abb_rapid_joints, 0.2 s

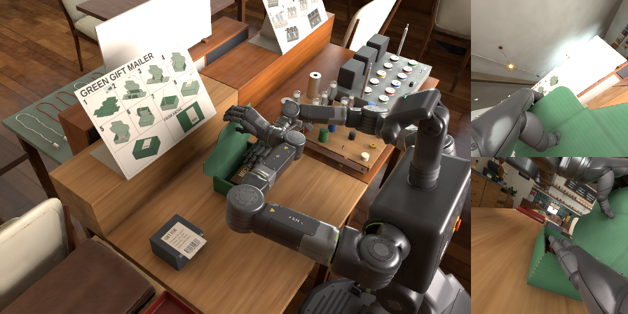R joints 73 37 -65 73 127 -65 -65, 546 -89 792, -14 44 -89, 12 90 42, 29, tips 56 104 75, 26 143 96, 4 153 102, -17 145 98, -40 123 85. L joints 102 15 -95 101 -4 -91 95, 641 -13 1009, 84 6 -54, -54 -4 -84, 42, tips 15 -18 124, 21 -75 125, 4 -76 125, -13 -76 122, -28 -80 109. Torso joints 173. Base. Camera 24 801 1858, 43 -57 -70, -80 -61 0
T_ROB_R: MoveAbsJ [72.9,37.2,-65.4,72.6,127.2,-65.3,-64.9], vmax, fine, tool0;
T_ROB_R: g_MoveTo 29.3;
T_ROB_R: Set_thumb [55.5,103.9,74.7];
T_ROB_R: Set_index [26.4,143.5,96.4];
T_ROB_R: Set_middle [4.2,152.9,102.2];
T_ROB_R: Set_ring [-17.4,144.6,97.7];
T_ROB_R: Set_little [-40.2,123.4,84.8];
T_ROB_L: MoveAbsJ [102.0,14.7,-95.2,101.4,-3.6,-90.9,95.1], vmax, fine, tool0;
T_ROB_L: g_MoveTo 42.5;
T_ROB_L: Set_thumb [15.2,-18.2,124.1];
T_ROB_L: Set_index [21.0,-75.4,125.1];
T_ROB_L: Set_middle [3.8,-76.0,124.9];
T_ROB_L: Set_ring [-12.7,-76.3,121.6];
T_ROB_L: Set_little [-27.7,-80.3,108.9];
Set_torso [173.4];
Set_base [0.0,0.0,0.0];

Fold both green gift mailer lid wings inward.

T_ROB_R: MoveAbsJ [72.3,36.7,-65.8,71.2,127.6,-66.0,-64.5], vmax, fine, tool0;
T_ROB_R: g_MoveTo 29.5;
T_ROB_R: Set_thumb [54.8,103.7,74.9];
T_ROB_R: Set_index [26.5,143.8,96.1];
T_ROB_R: Set_middle [4.2,153.3,101.6];
T_ROB_R: Set_little [-40.2,122.4,86.4];
T_ROB_L: MoveAbsJ [99.2,13.1,-103.9,99.5,-22.4,-95.4,102.9], vmax, fine, tool0;
T_ROB_L: Set_thumb [15.3,-18.2,124.2];
T_ROB_L: Set_middle [3.7,-75.5,124.2];
T_ROB_L: Set_ring [-12.7,-76.8,121.6];
T_ROB_L: Set_little [-27.6,-78.0,109.3];
Set_torso [172.5];
